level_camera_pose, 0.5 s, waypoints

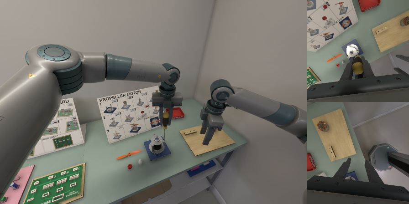R 249 478 385, 0 100 0, -15 0 -99, 56. L 60 435 444, 1 100 0, 100 -1 0, 29. Base. Camera 666, 0 57 82, 100 0 0
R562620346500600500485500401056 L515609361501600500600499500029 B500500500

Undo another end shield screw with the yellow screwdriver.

L515608361500600500583500555019
